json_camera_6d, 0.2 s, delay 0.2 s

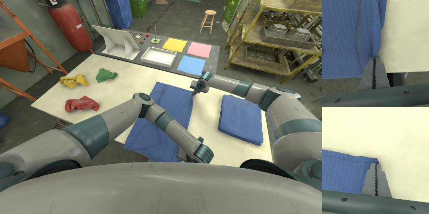R 286 -117 922, 1 23 97, 93 35 -10, 2. L 122 314 654, -16 46 87, 92 38 -3, 4. Base. Head 0 58. Camera 1559, 0 -53 -85
{"right": {"position": [0.286, -0.117, 0.922], "rotation": [0.361, -0.910, 0.206, 0.933, 0.348, -0.095], "gripper": 0.002}, "left": {"position": [0.122, 0.314, 0.654], "rotation": [0.348, -0.799, 0.491, 0.923, 0.383, -0.033], "gripper": 0.004}, "base": [0.000, 0.000, 0.000], "head": [-0.002, 1.011]}

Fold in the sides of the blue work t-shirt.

{"right": {"position": [0.278, -0.129, 0.908], "rotation": [0.353, -0.914, 0.200, 0.935, 0.335, -0.118], "gripper": 0.000}, "left": {"position": [0.114, 0.301, 0.637], "rotation": [0.348, -0.799, 0.491, 0.928, 0.369, -0.058], "gripper": 0.000}, "base": [0.000, 0.000, -0.001], "head": [-0.002, 1.011]}
